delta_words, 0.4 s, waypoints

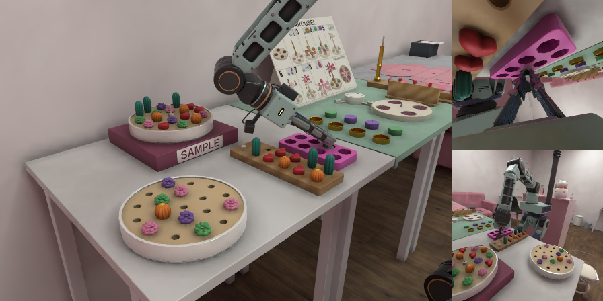R 232 332 797, 82 57 9, -12 0 99, 11. Camera 377, -1 41 91, 100 2 0

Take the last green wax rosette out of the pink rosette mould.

R up 9 close 3
